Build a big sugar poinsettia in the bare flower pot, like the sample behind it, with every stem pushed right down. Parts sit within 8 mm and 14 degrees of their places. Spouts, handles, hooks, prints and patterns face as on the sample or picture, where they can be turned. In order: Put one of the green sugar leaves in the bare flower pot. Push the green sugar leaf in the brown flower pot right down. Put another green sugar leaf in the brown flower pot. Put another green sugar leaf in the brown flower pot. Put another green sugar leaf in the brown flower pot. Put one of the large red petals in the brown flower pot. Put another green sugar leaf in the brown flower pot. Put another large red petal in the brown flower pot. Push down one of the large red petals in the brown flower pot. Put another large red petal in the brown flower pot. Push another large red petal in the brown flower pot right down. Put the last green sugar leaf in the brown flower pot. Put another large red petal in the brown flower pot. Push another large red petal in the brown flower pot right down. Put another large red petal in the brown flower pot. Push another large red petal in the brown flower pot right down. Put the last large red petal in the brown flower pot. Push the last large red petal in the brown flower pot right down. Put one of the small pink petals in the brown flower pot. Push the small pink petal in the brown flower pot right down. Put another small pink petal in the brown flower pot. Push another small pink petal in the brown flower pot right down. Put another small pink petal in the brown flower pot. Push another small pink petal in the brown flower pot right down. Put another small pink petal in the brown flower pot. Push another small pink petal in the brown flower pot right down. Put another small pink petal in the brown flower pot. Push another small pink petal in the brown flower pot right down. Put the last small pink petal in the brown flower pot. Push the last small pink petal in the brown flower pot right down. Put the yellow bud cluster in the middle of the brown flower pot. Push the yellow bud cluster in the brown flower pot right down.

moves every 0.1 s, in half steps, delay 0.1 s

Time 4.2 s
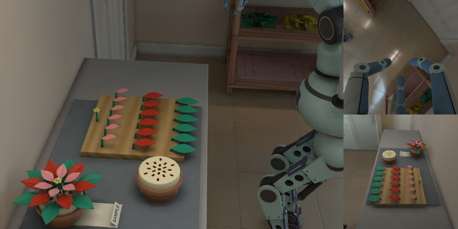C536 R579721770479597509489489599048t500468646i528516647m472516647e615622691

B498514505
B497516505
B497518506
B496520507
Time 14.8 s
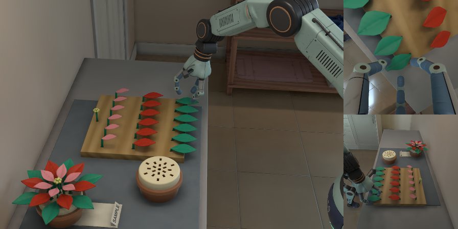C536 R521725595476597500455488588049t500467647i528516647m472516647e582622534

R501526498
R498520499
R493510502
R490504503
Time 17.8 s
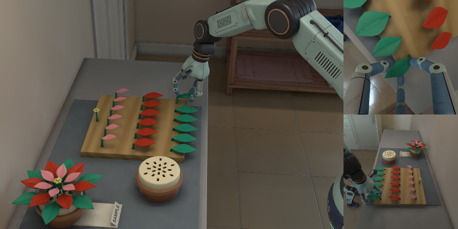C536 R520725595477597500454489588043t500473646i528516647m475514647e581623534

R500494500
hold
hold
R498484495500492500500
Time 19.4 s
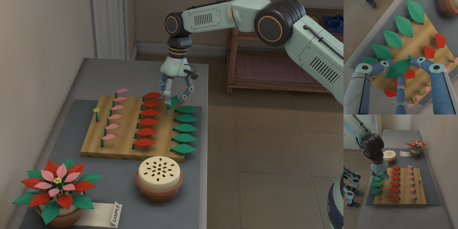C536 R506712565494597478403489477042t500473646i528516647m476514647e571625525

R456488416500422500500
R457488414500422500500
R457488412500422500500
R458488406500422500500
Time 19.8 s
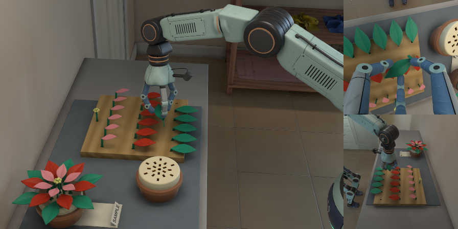C536 R497709547508597479434489426042t500473646i528516647m476514647e563628516

R461488403500422500500
R463488402500422500500
R465488398500420500500
R470490395500420500500
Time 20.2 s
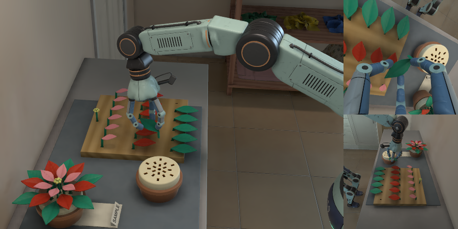C536 R489707526518597487487489402042t500473646i528516647m476514647e557630503

R474494395500422500500
R477498394498422499500
R481502395498424499500
R485504405499430502500
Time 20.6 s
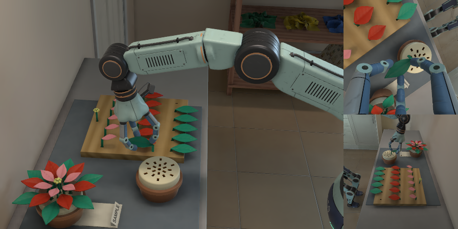C536 R483705503523597499545489411042t500473646i528516647m476514647e553630489

R491504420499442502500
R494510445500458500500
R497518467500474500500
R497514484500488500500
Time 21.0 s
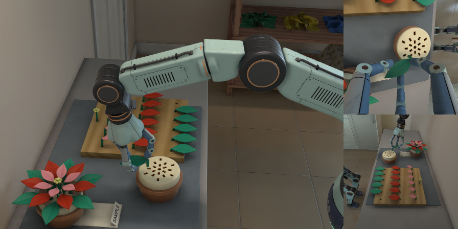C536 R481707486521597509578489439042t500473646i528516647m476514647e553627477

R499504496
hold
hold
R495508509494500498500
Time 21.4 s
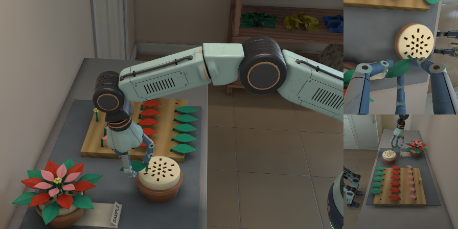C536 R481709484520597510582489443042t500473646i528516647m476514647e553628476

R490516516489498494500
R493518512491498495500
R499512502497498497500
R501508498498498495500
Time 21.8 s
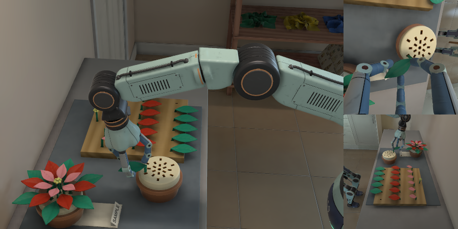C536 R480711486523597505582484445042t500473646i528516647m476514647e551634478

R499508497496496494500
R497508501494496500500
R499504502492496504500
R502500501495498502500
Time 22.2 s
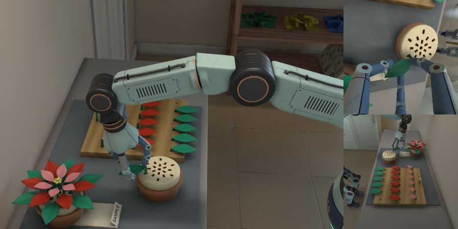C536 R480713486525597503583480447042t500473646i528516647m476514647e549637479

hold
Rt500497502m501502500
Rm500503500
R500502500498498499500t500496502m500504500
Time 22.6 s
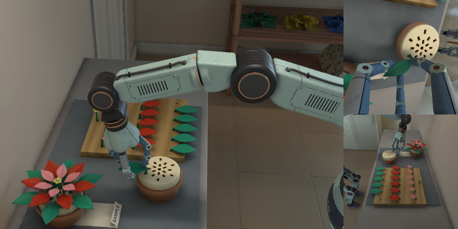C536 R480713486524597501583480449040t500474645i528516647m477512647e550636480

R498506499492488493500t500499501m499501500
R496508499485478484500t500500499m499499500
R499512497484482486500
R503510499488500498500m500499500
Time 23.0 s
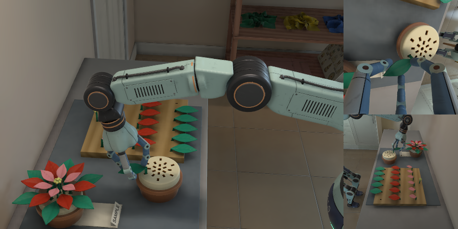C536 R480713486530595498586472457043t500471647i528516647m477515647e547647481

R504506499494510506500i498500499
R504504499495508507500t500501500i497499499m501499499
R500506500
Ri498499500
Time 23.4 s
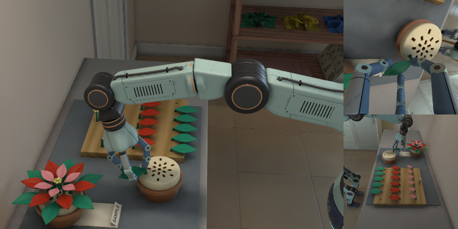C536 R480715485529595491585470457043t500471646i528516646m477514647e548645482

hold
R500502500499500502500i499499500
hold
Rt500500501m500500501
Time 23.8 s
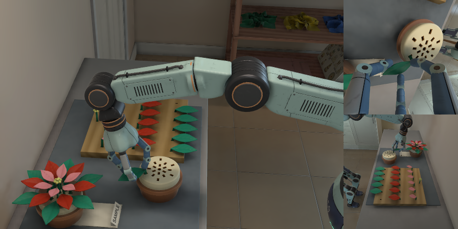C536 R480715485528595491585470457041t500472646i527517646m478513646e548644483

hold
R499502502497500503500
R502504505487500512500
R504508506484500515500t500500499
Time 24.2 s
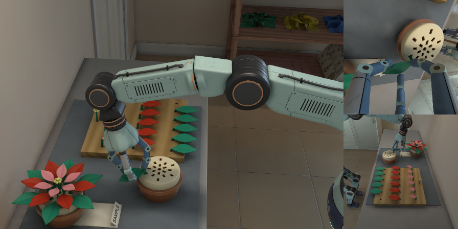C536 R480715485527596490586471457042t500471647i526517646m477513647e548643483

R505514504
R500518500497500503500
R499520497
R499522497
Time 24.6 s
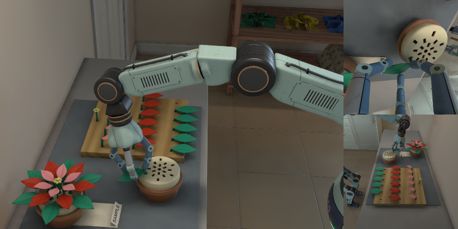C536 R481716486522596483587473459040t500471646i523517644m477513647e550636485

Ri502499502
Rm500501499
hold
hold
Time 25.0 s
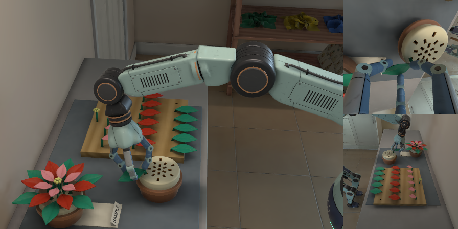C536 R481716487522596483587473460041t500471646i523518643m477513646e550636486

R501512496497500509500
R501508496493500512500
R499510496499500504500i501499501
R496514494505500493500t500501500
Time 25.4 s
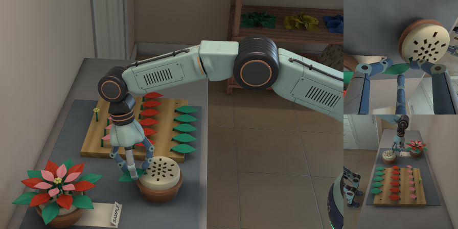C536 R481716487518597481589476460041t500471646i523517643m477514646e552632486

R498514495500500500500i501500501
R501510498494502511500i501499502
R501512498499502504500i500498502
R496516494505500493500i501499501
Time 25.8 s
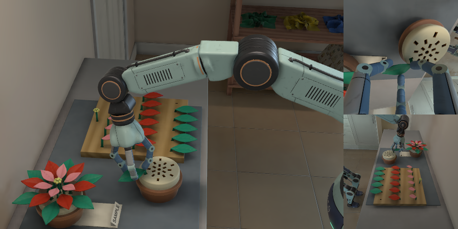C536 R481716487517597481588476460040t500472646i522518642m477514646e552632486

R496514494501500498500i502500502
R501510498494500511500
R503512499495500507500
R499514496501500498500
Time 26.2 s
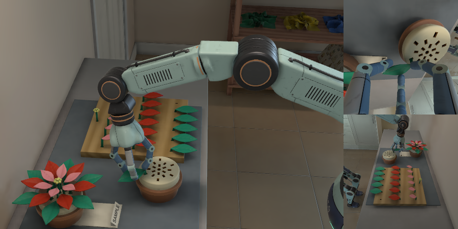C536 R481716487517597480589476460040t500472646i522518641m477514646e552632486

R496514494503500497500i501500501
hold
R499514497500500500500
hold
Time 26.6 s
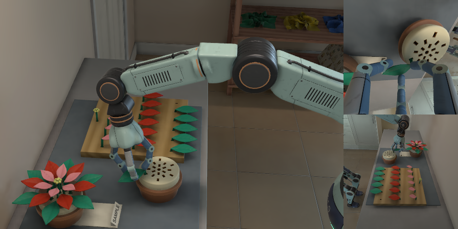C536 R481716486519597482588475460040t500472646i523518641m478515645e551633486

hold
R501510498498500506500
R503508499497500508500
R499510497503500499500
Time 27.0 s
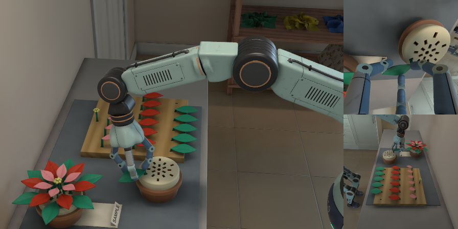C536 R481716487517597481589476460040t500472646i522519641m477515646e552633486

R494514494506500489500
R497512497501500498500
R503510499497500509500
R503512499499502502500
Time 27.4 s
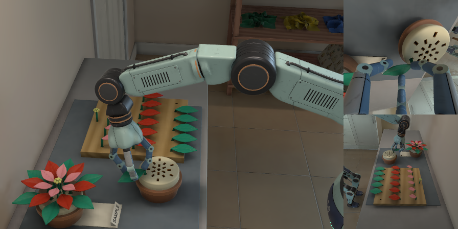C536 R481716486519596481588475460041t500472646i523519641m478515645e551635486

R497516497505500491500m500499500
R497514497501500498500i502501501m501500500
R503512499496500511500
R503512499497500508500
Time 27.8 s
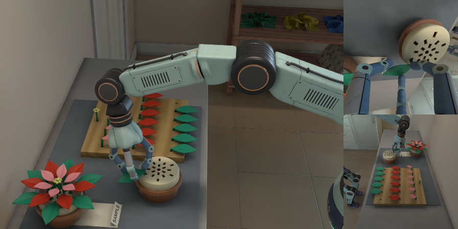C536 R481716486519596481588475460041t500472646i523519640m478516645e551635486

R499514497503500497500
hold
R499514497
hold
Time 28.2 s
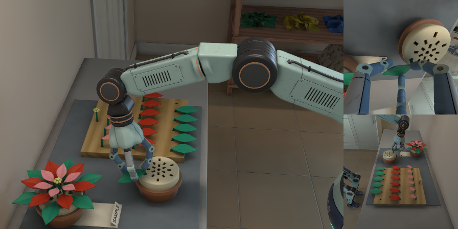C536 R481717486519596481588475460041t500472646i523519640m478516645e551633486

Ri500500501
hold
R501510498499500504500
R503508499498500506500
R501510498503500499500
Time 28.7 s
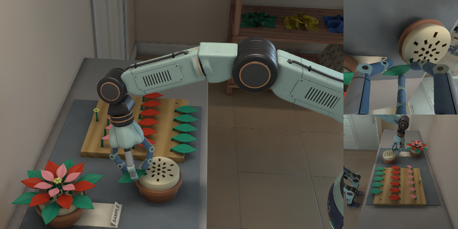C536 R481716486518596481588476460041t500472646i523519640m478515645e552632486

R495512496506500489500
R497512497501500496500
R502510501497500509500
R503512499501500503500i498499500m499498501
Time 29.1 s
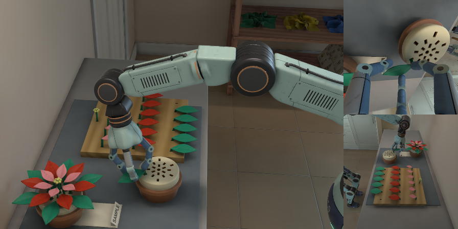C536 R480717486520596481588474460041t500472646i523520640m478516645e551635486

R497514497505500491500i500499500
R499514497501500498500i501501501m501500500
R502512501497500509500
R504512501500500506500
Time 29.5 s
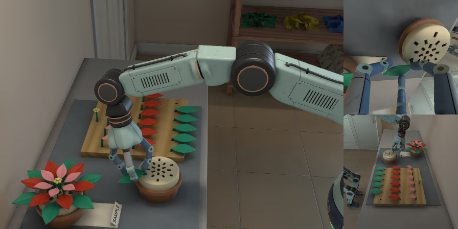C536 R480717486519596481588474460041t500472646i523520640m478516645e551634486

R501514498503500497500
R497514497504500495500
hold
hold
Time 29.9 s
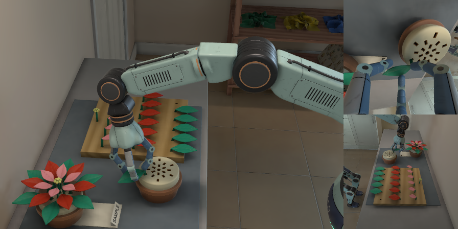C536 R481717486519596481588475460041t500472646i522520640m477516645e551633486

hold
R503510499499500504500
R503508499498500506500
R501510498503500497500
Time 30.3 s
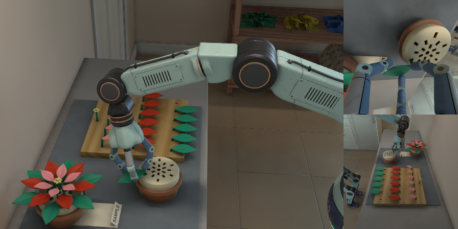C536 R481717486518596480588476460041t500472646i522519640m477516645e552633486

R495512496506500489500
R499512497503500499500
R504510501497500509500
R502512501501500503500i499499500
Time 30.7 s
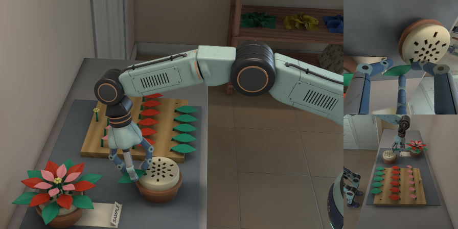C536 R480717486519596481588474460042t500472646i523520640m478517645e551634486

R497514497505500491500i501500501
R499514497503500497500
R504512501497500509500i499500500m500499501
R504512501498500506500i500499500
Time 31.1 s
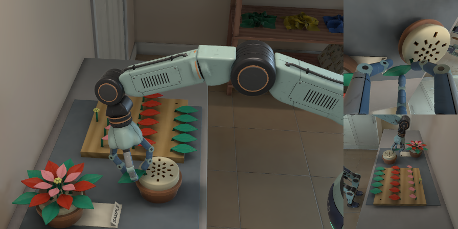C536 R480717486520596481588474460042t500472646i523520640m478517644e551634486

R499514497503500497500i501500501m501499500
R497514497504500495500i503501502m503500500
R499514497503500497500m501499500
hold
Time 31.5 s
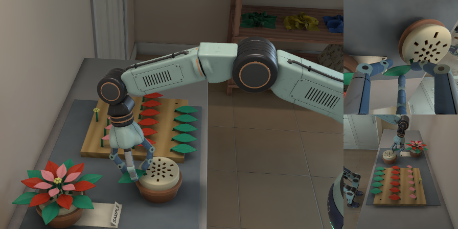C536 R481717486518596481588475460042t500472646i523520639m477517644e551633486

hold
R500508500
R500504500
R501502498
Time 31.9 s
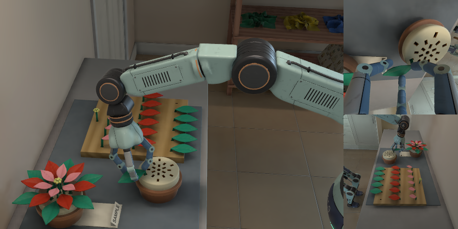C536 R480717486519596481588475460042t500472646i523520640m477517644e551634486

R501500498
R500500500
R500500500
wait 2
Rt500496500i503502499m498502499
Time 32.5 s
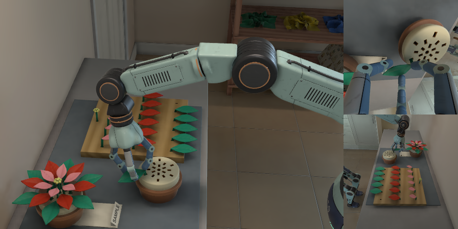C536 R481716486519596482588475460041t500472646i524520640m478516644e551633486

Ri502501499
Ri503501499
Ri502500501m496502501
Ri499497501m497500501
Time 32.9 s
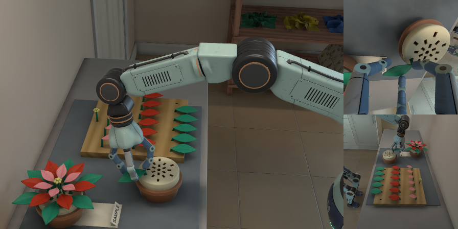C536 R481716486519596482588475460047t500468646i526521640m476517644e551633486

Ri499497501
Ri499497501m499499501
Ri499496501
Ri500496501m499500501
